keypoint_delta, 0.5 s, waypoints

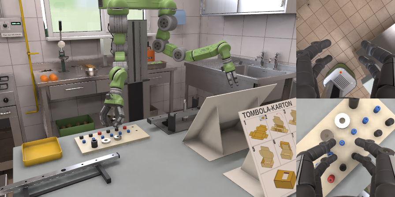R -190 487 1100, -13 87 -48, -97 0 26, 36, tips 18 -26 147, 18 26 147, -18 27 146, -18 -27 147. L 571 415 1592, 33 94 -6, -18 0 -98, 57, tips 18 37 146, 18 -36 147, -18 -36 147, -18 37 147. Base. Camera 554, 0 31 95, 100 1 0

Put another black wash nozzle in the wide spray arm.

R475514506494500501502500499t500500500i500500500m500500500r500500500 L501500500500501496501501505t500500500i500500500m500500500r500500500 B500501500
